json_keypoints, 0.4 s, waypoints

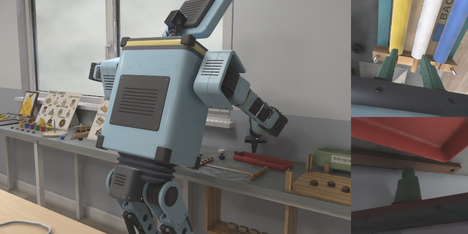R 655 -116 795, 43 24 -87, -50 87 -1, 0. L 401 363 933, 0 0 -100, -100 3 0, 40. Base. Camera -1101 -873 1274, 80 58 -16, 59 -81 1
{"right": {"points": [603.1, -145.5, 898.8, 660.2, -124.9, 794.8, 650.3, -107.5, 794.7]}, "left": {"points": [400.7, 363.5, 1052.6, 370.7, 364.0, 932.6, 430.6, 362.4, 932.5]}, "base": [0.0, 0.0, 0.000]}

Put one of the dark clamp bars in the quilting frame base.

{"right": {"points": [603.4, -145.5, 887.8, 660.8, -125.2, 783.8, 650.6, -107.4, 783.7]}, "base": [0.0, 0.2, 0.000]}
